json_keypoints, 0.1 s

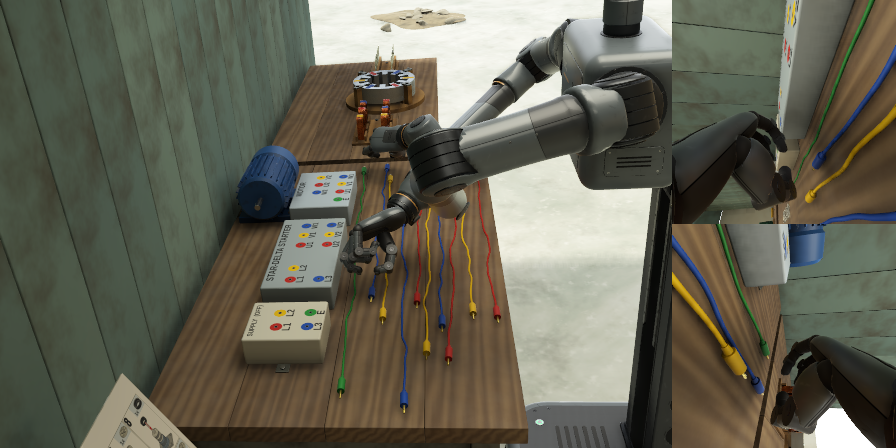R 521 -467 43, 4 -76 -65, 97 -13 21, 12, tips 17 26 108, 26 67 109, 6 44 75, -13 40 67. L 517 147 56, 3 77 -64, -97 -14 -21, 10, tips 17 -28 107, 26 -65 109, 6 -44 75, -13 -40 67. Base. Camera 359 1354 814, 15 -87 -47, -99 -12 -10
{"right": {"points": [515.8, -375.2, 120.5, 505.1, -464.6, 39.6, 536.5, -468.7, 46.4], "thumb": [17.5, 26.3, 107.8], "index": [25.8, 66.6, 108.8], "middle": [5.6, 43.8, 75.1], "ring": [-13.1, 39.9, 66.9]}, "left": {"points": [513.6, 55.6, 133.3, 502.3, 145.3, 53.1, 531.1, 149.6, 59.2], "thumb": [17.4, -28.1, 107.4], "index": [25.6, -64.7, 108.5], "middle": [5.6, -44.0, 74.9], "ring": [-13.1, -40.3, 66.7]}, "base": [0.0, 0.0, 0.000]}

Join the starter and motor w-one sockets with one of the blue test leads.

{"right": {"points": [515.6, -375.2, 120.3, 504.1, -464.5, 39.4, 535.6, -468.9, 46.2], "thumb": [17.4, 26.4, 107.8], "index": [25.7, 66.7, 108.7], "middle": [5.6, 43.8, 75.5], "ring": [-13.2, 39.8, 66.9]}, "left": {"points": [513.8, 55.5, 132.2, 502.2, 145.2, 51.9, 531.4, 149.5, 58.1], "thumb": [17.4, -28.2, 107.5], "index": [25.5, -64.8, 108.6], "middle": [5.6, -44.6, 74.9], "ring": [-13.2, -39.7, 66.8]}}
